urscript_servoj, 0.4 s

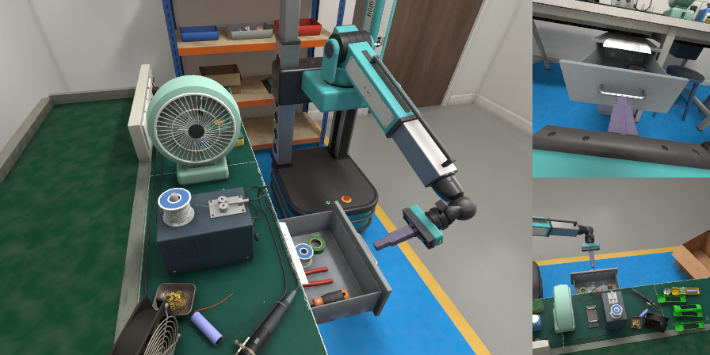R joints -10 66 186 -65 -90 116, 684 -129 75, 0 -92 -39, -100 0 0, 0. Torso joints 432. Camera 1158 -603 812, -75 19 -64, 24 97 1
servoj([-0.1828, 1.1542, 0.186, -1.1323, -1.5700, 2.0245])
rq_move(255)
set_torso([0.432])

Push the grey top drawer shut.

servoj([-0.1121, 1.1504, 0.179, -1.1599, -1.5094, 2.0009])
